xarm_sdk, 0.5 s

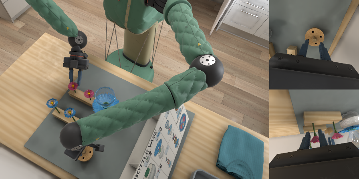R 686 91 943, 68 37 -64, -48 88 0, 26. L 912 333 955, 0 -1 -100, 100 9 0, 34. Base. Camera 976 545 1807, -44 -20 -88, -55 83 9
right.set_servo_cartesian([686.1, 90.8, 943.0, -179.9, 50.3, -151.6])
right.set_gripper_position(203)
left.set_servo_cartesian([912.5, 332.9, 954.8, 179.9, 0.8, 95.1])
left.set_gripper_position(267)
base.move(0.0, 0.0, 0.0)

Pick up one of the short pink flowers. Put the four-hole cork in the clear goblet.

right.set_servo_cartesian([710.3, 103.1, 920.2, -180.0, 50.4, -151.6])
left.set_servo_cartesian([914.0, 333.9, 917.7, 179.9, 0.8, 95.1])
